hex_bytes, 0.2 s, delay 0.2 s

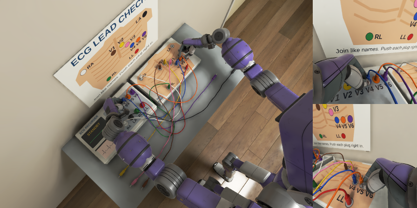R 122 999 550, -39 81 -45, -79 -5 61, 0, tips 15 40 123, 16 57 125, 7 45 63, -10 43 55. L -175 988 310, 39 80 45, 78 -2 -63, 0, tips 17 -36 124, 17 -56 125, 7 -45 63, -11 -43 56. Base. Camera 1054, -1 96 29, 100 1 0

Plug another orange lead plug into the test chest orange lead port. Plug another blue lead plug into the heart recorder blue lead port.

800800800800800800FFF7ED7B182E7F084B837800800800800800800800800800800800800FFF7ED8097FF800800800800800800800800800800800800
